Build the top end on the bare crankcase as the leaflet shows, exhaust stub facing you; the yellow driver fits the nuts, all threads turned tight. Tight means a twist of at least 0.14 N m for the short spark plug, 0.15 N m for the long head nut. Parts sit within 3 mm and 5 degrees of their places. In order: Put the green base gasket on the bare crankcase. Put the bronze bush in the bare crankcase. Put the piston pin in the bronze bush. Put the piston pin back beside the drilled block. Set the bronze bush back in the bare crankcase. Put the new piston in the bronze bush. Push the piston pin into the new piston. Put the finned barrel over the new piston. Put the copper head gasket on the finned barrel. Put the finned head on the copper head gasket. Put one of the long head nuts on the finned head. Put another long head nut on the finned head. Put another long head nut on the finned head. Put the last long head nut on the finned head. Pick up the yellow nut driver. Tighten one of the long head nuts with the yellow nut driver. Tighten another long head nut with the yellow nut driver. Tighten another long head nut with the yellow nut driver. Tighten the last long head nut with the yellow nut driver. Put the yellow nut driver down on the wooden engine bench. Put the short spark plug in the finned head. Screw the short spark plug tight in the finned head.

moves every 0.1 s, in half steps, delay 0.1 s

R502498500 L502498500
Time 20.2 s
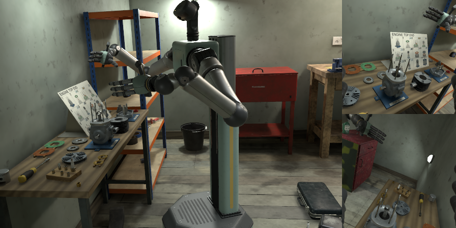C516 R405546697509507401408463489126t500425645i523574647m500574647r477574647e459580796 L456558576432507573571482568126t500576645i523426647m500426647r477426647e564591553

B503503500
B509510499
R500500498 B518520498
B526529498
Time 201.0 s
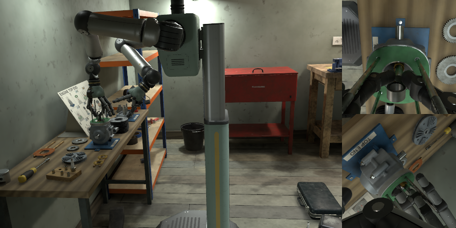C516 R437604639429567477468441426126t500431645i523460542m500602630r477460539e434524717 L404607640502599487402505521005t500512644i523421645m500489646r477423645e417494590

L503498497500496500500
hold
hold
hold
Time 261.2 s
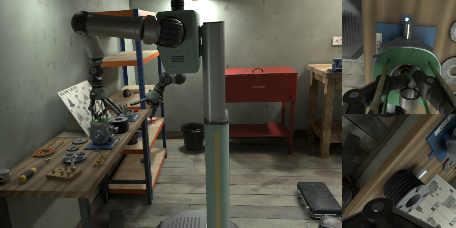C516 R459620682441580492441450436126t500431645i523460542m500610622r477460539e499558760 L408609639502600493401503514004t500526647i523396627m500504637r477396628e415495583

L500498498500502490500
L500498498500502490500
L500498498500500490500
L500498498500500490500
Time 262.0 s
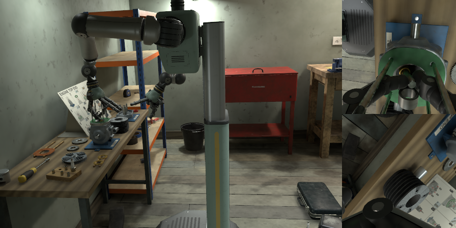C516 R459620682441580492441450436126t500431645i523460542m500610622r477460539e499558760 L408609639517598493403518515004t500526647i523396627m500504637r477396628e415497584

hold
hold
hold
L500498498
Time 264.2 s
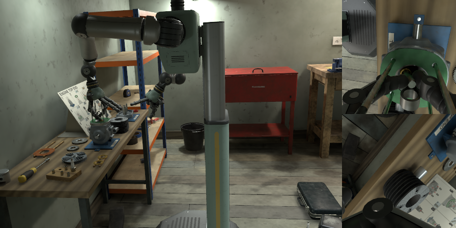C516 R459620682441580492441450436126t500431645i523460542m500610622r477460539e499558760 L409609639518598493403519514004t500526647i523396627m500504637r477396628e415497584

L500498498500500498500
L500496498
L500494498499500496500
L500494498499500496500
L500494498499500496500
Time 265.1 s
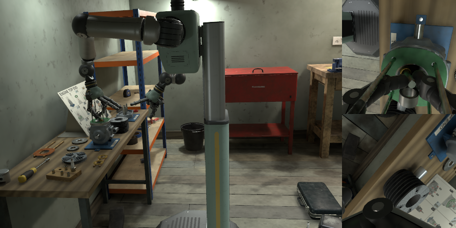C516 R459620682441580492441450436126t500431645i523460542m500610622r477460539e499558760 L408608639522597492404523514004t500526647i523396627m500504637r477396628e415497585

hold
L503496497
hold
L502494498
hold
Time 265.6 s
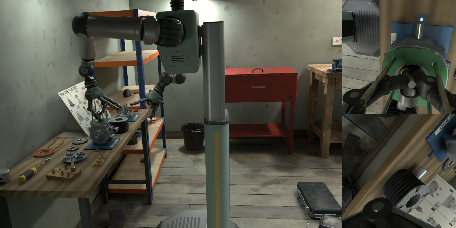C516 R459620682441580492441450436126t500431645i523460542m500610622r477460539e499558760 L408608639522597492404523514004t500526647i523396627m500504637r477396628e415497585

L503494497
L503494497
L503494497
L505494497500500502500
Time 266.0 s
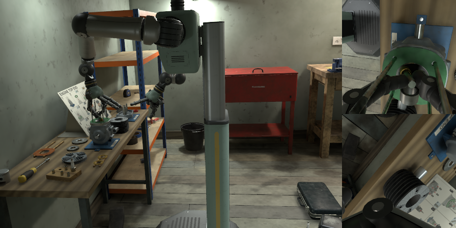C516 R459620682441580492441450436126t500431645i523460542m500610622r477460539e499558760 L408607639522597492404523514004t500526647i523396627m500504637r477396628e415496585

L505496497
L505498497499500504500
L505498497
L507496497499500504500
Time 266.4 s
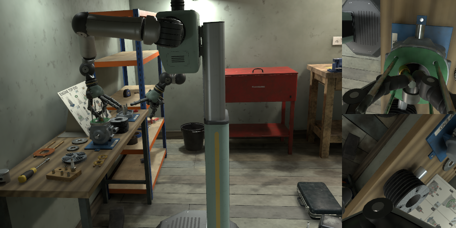C516 R459620682441580492441450436126t500431645i523460542m500610622r477460539e499558760 L409606639520598491403521514004t500526647i523396627m500504637r477396628e415496585

hold
L504498499500498502500
L502498498
hold
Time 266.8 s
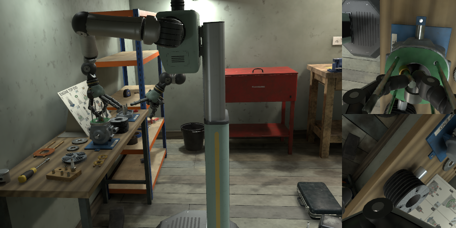C516 R459620682441580492441450436126t500431645i523460542m500610622r477460539e499558760 L410606639518598491403519513004t500526647i523396627m500504637r477396628e415495585

hold
L503498497499500504500e503492507
L507498497500500508500
L509498496501500513500
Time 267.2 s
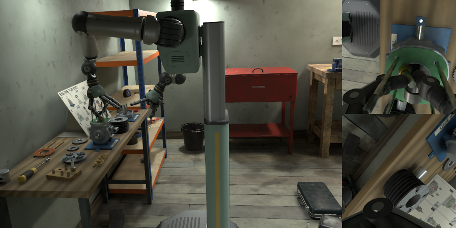C516 R459620682441580492441450436126t500431645i523460542m500610622r477460539e499558760 L410606639516598490402517513004t500526647i523396627m500504637r477396628e416494585

L509498496501498515500
L511498496498494516500
L511498498498492516500
L510498500499490514500
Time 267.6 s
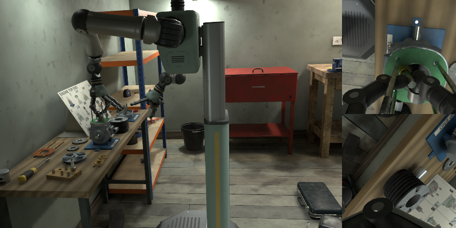C516 R459620682441580492441450436126t500431645i523460542m500610622r477460539e499558760 L411606638506599490401507510004t500526647i523396627m500504637r477396628e416493584

L510498500501490515500
L511500498501490515500
L509500498499490514500
L509500498501492515500
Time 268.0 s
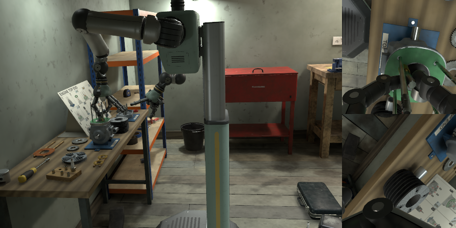C516 R459620682441580492441450436126t500431645i523460542m500610622r477460539e499558760 L413606639496599490400496503004t500526647i523396627m500504637r477396628e416492585

L511500498501492513500
L511500498501496513500
L511500498502500511500
L511500496500502508500
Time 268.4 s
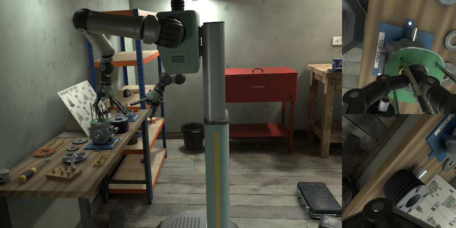C516 R459620682441580492441450436126t500431645i523460542m500610622r477460539e499558760 L414607639486599491401486499004t500526647i523396627m500504637r477396628e416492587

L511500496501504506500
L509500498501504506500
L507500497501502504500
hold
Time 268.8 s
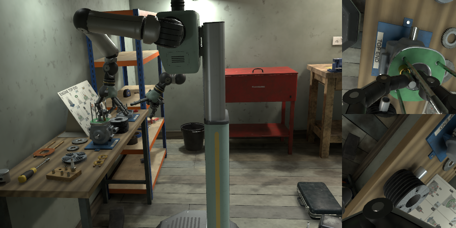C516 R459620682441580492441450436126t500431645i523460542m500610622r477460539e499558760 L416607639482598491402482501004t500526647i523396627m500504637r477396628e416492588

hold
hold
L504498499500502502500
L508498500499504504500
L512498503499506504500
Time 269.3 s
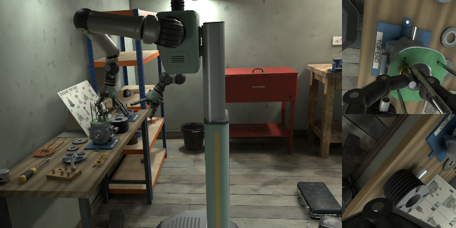C516 R459620682441580492441450436126t500431645i523460542m500610622r477460539e499558760 L416607639480598492402480502004t500526647i523396627m500504637r477396628e417492589

L514498503499508504500
L514498503499510504500
L511500505500512502500
L509500504498510502500
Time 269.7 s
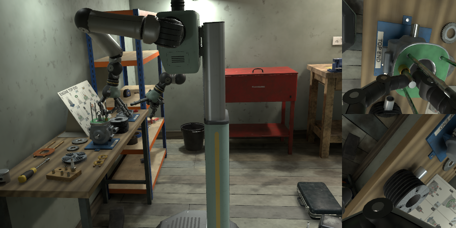C516 R459620682441580492441450436126t500431645i523460542m500610622r477460539e499558760 L419607640477597492403478508004t500526647i523396627m500504637r477396628e417492591

L508498502498506502500
hold
hold
hold
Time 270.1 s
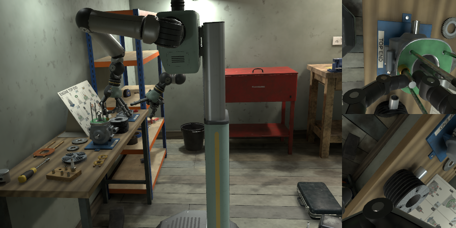C516 R459620682441580492441450436126t500431645i523460542m500610622r477460539e499558760 L420607641476597492403477513004t500526647i523396627m500504637r477396628e418491592

hold
L502498498
L502494498
L502492498
L501490496
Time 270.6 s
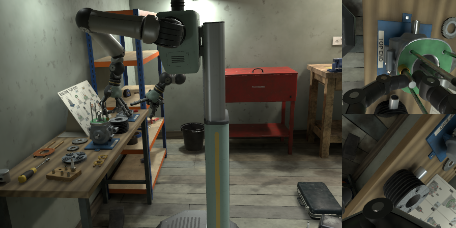C516 R459620682441580492441450436126t500431645i523460542m500610622r477460539e499558760 L420606641476597492403477512004t500526647i523396627m500504637r477396628e418491592

L501488496
L502488498
L502490498
L502490498
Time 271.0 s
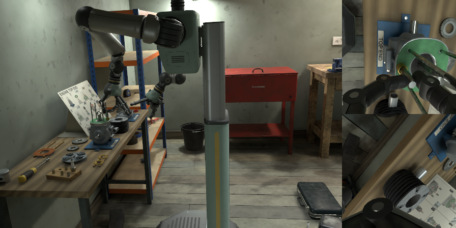C516 R459620682441580492441450436126t500431645i523460542m500610622r477460539e499558760 L420604641476597492403477512004t500526647i523396627m500504637r477396628e418489592

L502490498
L502492498
hold
hold
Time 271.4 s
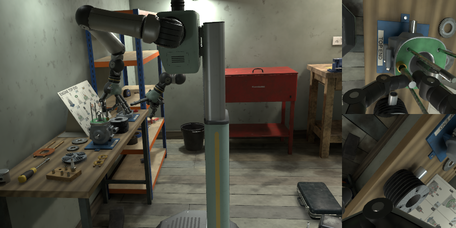C516 R459620682441580492441450436126t500431645i523460542m500610622r477460539e499558760 L420603641476597492403477512004t500526647i523396627m500504637r477396628e418489591

hold
Ri500522483m500499501r500524483
Rt500498501i500499509m500491509r500500510
Rt500497501i500499556m500481516r500499558
Rt500495500i500537597m500473519r500535599
Ri500602596m500480513r500600599
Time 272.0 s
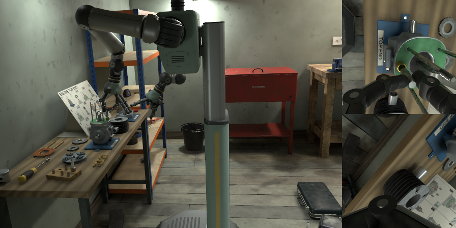C516 R459620682441580492441450436126t500428645i523454571m500597633r477453570e499558760 L420603641476597492403477512004t500526647i523396627m500504637r477396628e418489591

Ri500639543m500481510r500648539
Rt500499500
Rr500559479
Rt500499500i500519489r500517489
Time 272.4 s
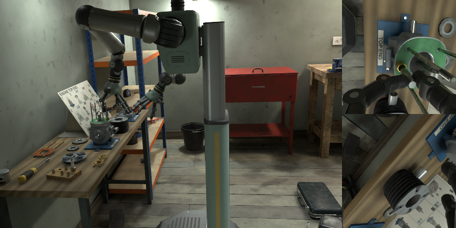C516 R459620682441580492441450436126t500424645i523584642m500576646r477591639e499558760 L420603641476597492403477512004t500526647i523396627m500504637r477396628e418489591

Ri500512491r500508493 L505492497
Ri500509493r500506495 L509484496
L524472493e505476497
Ri500504497r500504496 L541460491e508468500
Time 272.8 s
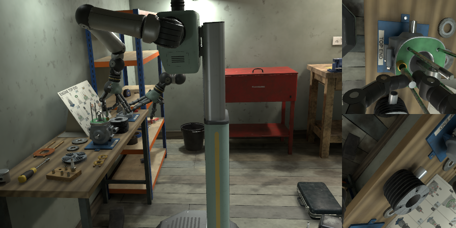C516 R459620682441580492441450436126t500424645i523600631m500574647r477600632e499558760 L421601641476597492403477512004t500526647i523396627m500504637r477396628e419486591

Rt500501500 L550458478500504500500e508468492
L548466458500508500500e504474474
L520486439500512500500e497486450
R501498496 L478514423500518500500e489504420
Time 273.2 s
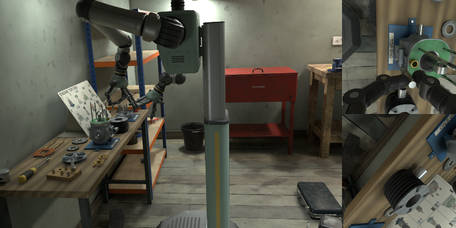C516 R459620683441580492441450436126t500425645i523603629m500574647r477600631e499558760 L431593635476597493404477516004t500526647i523396627m500504637r477396628e419480585

L449534415500522500500e486518397
L440538411500524498500e494522388
L441536413498524500500
L445536416500522500500e509542379
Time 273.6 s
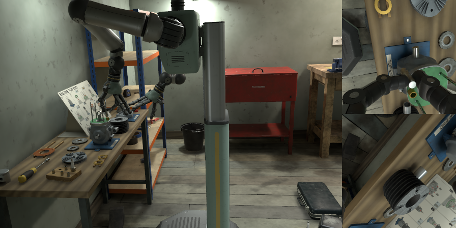C516 R459620682441580492441450436126t500425645i523603629m500574647r477600631e499558761 L420600617476597497408478532004t500526647i523396627m500504637r477396628e418484562

L447536416500522500500e517570358
L444536412500524502500e531576359
L444536412500524502500e545566373
L443536414500522500500e547550398
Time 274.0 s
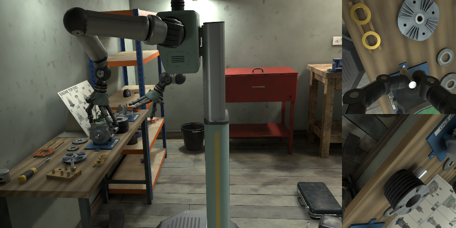C516 R459620682441580492441450436126t500425645i523603629m500574647r477600631e500558761 L408608599476597501415478547004t500526647i523396627m500504637r477396628e425499533

L443536416500522500500e553542409
L445536418500524502500e550540425
L447534416500524502500e544530440
L445534416500524502500e541528452
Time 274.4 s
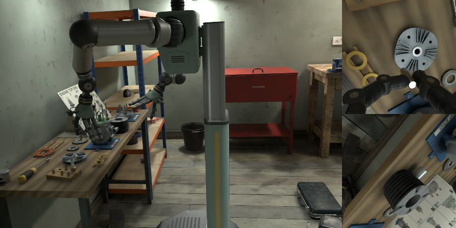C516 R459620682441580492441450436126t500425645i523603629m500574647r477600631e500558761 L395617581476597505424478561004t500526647i523396627m500504637r477396628e435507516

Re492498500 L445536416500524500500e535530463
L445536418500524500500
L449530427500520502500
L464524443500516502500
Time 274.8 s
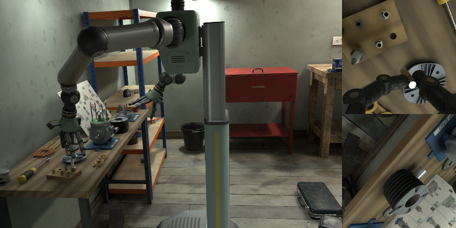C516 R459620682441580492441450436126t500425645i523603629m500574647r477600631e499558761 L382625563478597510436478573004t500526647i523396627m500504637r477396628e441512511

L479512467500510502500
L493502486
hold
hold
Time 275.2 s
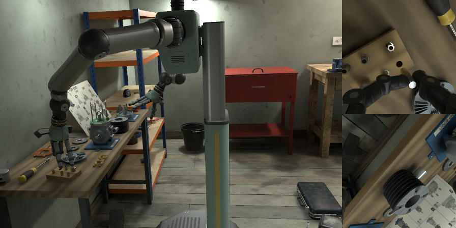C516 R459620682441580492441450436126t500425645i523603629m500574647r477600631e499558761 L378627556478597511441478577004t500526647i523396627m500504637r477396628e441512510

hold
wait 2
L501498504
hold
L502498502
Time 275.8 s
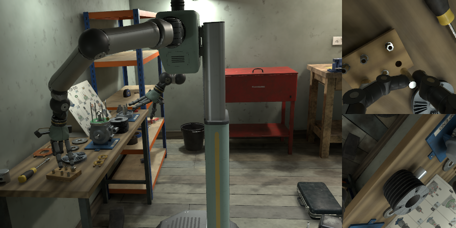C516 R459620682441580492441450436126t500425645i523603629m500574647r477600631e499558761 L378627557478597511440478577004t500526647i523396627m500504637r477396628e441512511

hold
hold
L502512502
L503526503
L504530501
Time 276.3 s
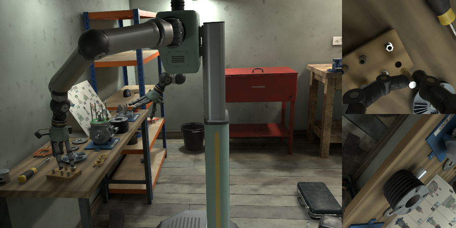C516 R459620682441580492441450436126t500425645i523603629m500574647r477600631e499558761 L378630557478597511440478577004t500526647i523396627m500504637r477396628e440514511

L502528500
L502516500
hold
hold
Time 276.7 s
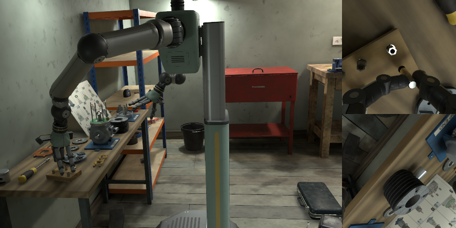C516 R459620682441580492441450436126t500425645i523603629m500574647r477600631e499558761 L378635557478597511440478577004t500526647i523396627m500504637r477396628e439516513

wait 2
L502500502
hold
L504502501
L504504501e500514502
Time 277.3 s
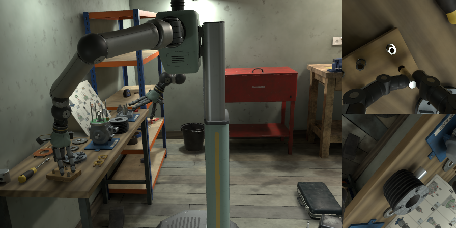C516 R459620682441580492441450436126t500425645i523603629m500574647r477600631e499558761 L378635557478597511440478577004t500526647i523396627m500504637r477396628e439516513

L502508500e502518500
L502508500
L502508500
L502508500
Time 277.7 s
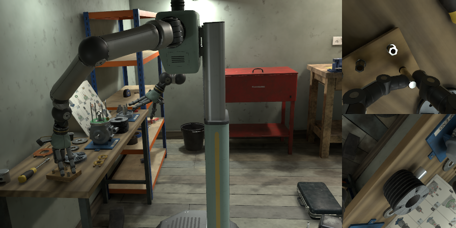C516 R459620682441580492441450436126t500425645i523603629m500574647r477600631e499558761 L378637557478597511440478577004t500526647i523396627m500504637r477396628e440519513

L502508500
L502508500
L502508500
L502508500
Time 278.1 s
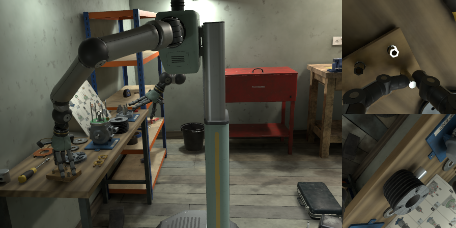C516 R459620682441580492441450436126t500425645i523603629m500574647r477600631e499558761 L378639557478597511440478577004t500526647i523396627m500504637r477396628e439520513

L502508500
L502506500
hold
hold
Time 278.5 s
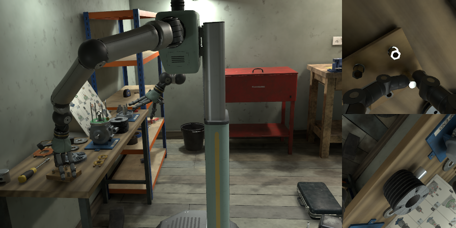C516 R459620682441580492441450436126t500425645i523603629m500574647r477600631e499558761 L378641557478597511440478577004t500526647i523396627m500504637r477396628e439521514

hold
Lt500515500m500503498
Lt500517500m500504497
Lt500518500m500505497
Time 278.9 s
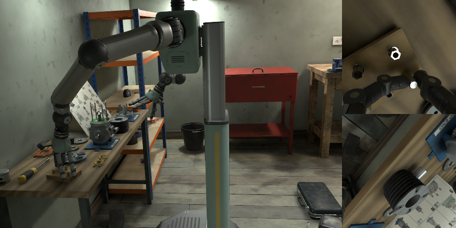C516 R459620682441580492441450436126t500425645i523603629m500574647r477600631e499558761 L378641557478597511440478577010t500534647i523396627m500506635r477396628e439521514

Lt500516499m500501500
L502500500t500510498m500499501
Lt500504498
Lt500500499m500498501
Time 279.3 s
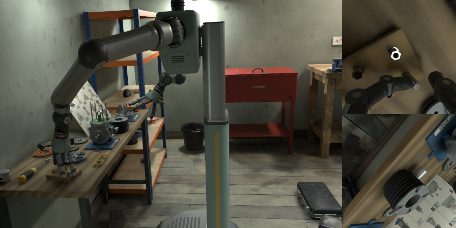C516 R459620682441580492441450436126t500425645i523603629m500574647r477600631e499558761 L378641557478597511440478577023t500547646i523396627m500507635r477396628e439521514

Lt500498499
Lt500498500
hold
hold
R489494504503496505500t500504500m500497500r500502498e507490508 L504496499t500499500i500499499
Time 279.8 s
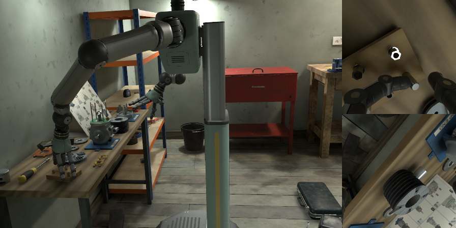C516 R459620682441580492441450436126t500425645i523603629m500574647r477600631e499558761 L378641557478597511440478577022t500545645i523396627m500506636r477396628e439521514

R474486508508490512500t500507500m500493500e517482516 L505492495
R460478514512484519500t500510500m500491500e524474522 L505474495
R449472517515480524500t500511500m500490500r500503497e527468525 L506456499
R447470517517476524500t500506500m500499500e523462526 L510440508
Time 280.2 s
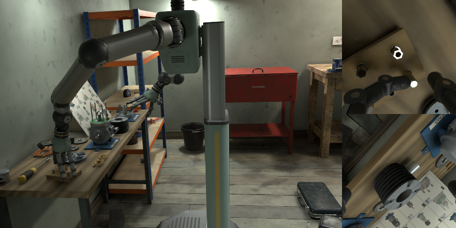C516 R451617684434574492452450428115t500433645i523603629m500565647r477599632e504553765 L379638557477597511440478577021t500545645i523395627m500506636r477396628e441518512

R448470513517474524500t500501501i500498502m500495501r500502498 L520438519
R451470510517474524500t500495500i500500499m500500499r500504497 L540450542504498501500
R454472506518474522500t500499499m500497499 L559466564506496499500
R456472503518474522500t500504499m500497499 L571472575504496499500
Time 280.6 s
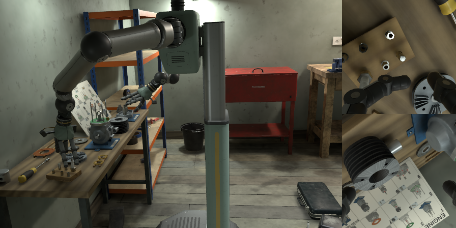C516 R439611687423563487476454415109t500434646i523601630m500561647r477600632e505545769 L385626563477597512440476576021t500545645i523395627m500506636r477396628e444515508

R459474501516474522500i500502498m500497500 L573474578504496501500
R463476500516472520500t500502500 L571476575506496501500e490494508
R466478498518470518500t500503501i500503497m500493501r500499501 L573476576506496501500
R468482495517470516500t500499500i500504497m500499500r500500499 L569474575506496501500
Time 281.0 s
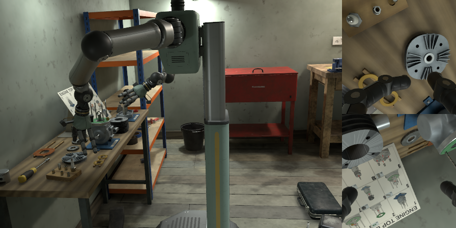C516 R430605687418553478502464407103t500438645i523599633m500558647r477603629e505538772 L401621580476596515437473573021t500545645i523395627m500506636r477396628e442514509

R471484493517470514500m500499500r500500499 L571476575506496499500
R473486494517470514500t500502500m500503500r500501499 L571474575
R475488492518470512500m500502500 L571474577504498501500
R477492493518468512500t500502500 L568474581506496501500
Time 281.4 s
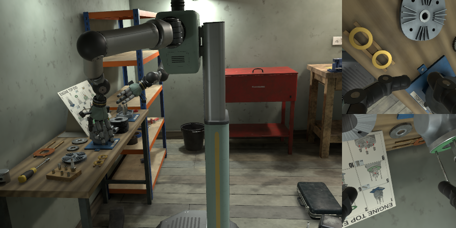C516 R423602685418547467526478406101t500439645i523602630m500557647r477603628e506532774 L416615596475595518436470570021t500545645i523395627m500506636r477396628e435515517

R479494491518468510500 L564474582506494501500e439496583
R481498492519468508500 L548472589506496499500e437488601
R481498492517466506500 L526470594506496499500
R483500494517466506500 L501470597506496499500
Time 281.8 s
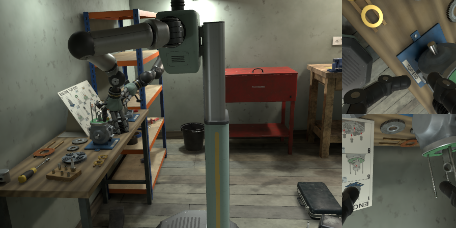C516 R418601683425547454549494413100t500440645i523602629m500558647r477603629e504528775 L427610615474594521433467567021t500545645i523395627m500506636r477396628e422513538

R485502495518466504500 L479472594506496501500
R487502493516466502500 L475478574504496501500
R487502493516466500500e474484498 L482482553504496501500
R487502495517466498500e468484497 L492490525
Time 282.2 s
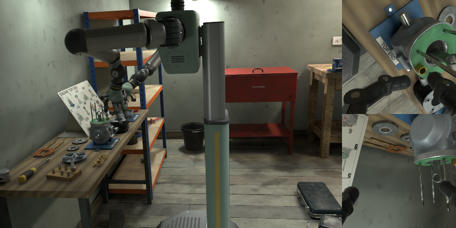C516 R415602682437551442570505428100t500440645i523602629m500558647r477603629e501525775 L423605633473593523432465564021t500545645i523395627m500506636r477396628e416511554

R487500495515464497500e466484497 L497496505502500500500
R489496495515464495500
R489492495514464493500
R489488495512466490500
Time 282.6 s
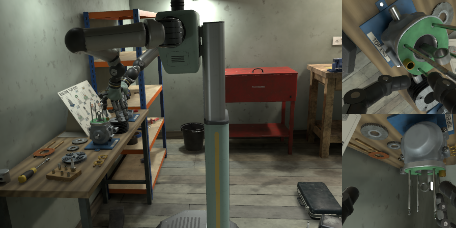C516 R412602682455560434586510450100t500440645i523602629m500558647r477603629e494521774 L422604636473593524431464563021t500545645i523395627m500506636r477396628e416511554

R487482493513466489500
R489474487511464488500
R491468484509466486500
R493468484507474487500
